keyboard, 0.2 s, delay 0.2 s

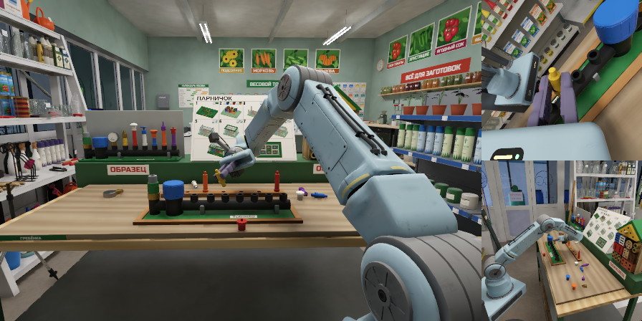R -60 168 678, -44 32 -84, -77 36 53, 13. Base. Camera 288, 0 18 98, 100 0 0

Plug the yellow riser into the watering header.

> a6 f4 s5 q1 j8 x7
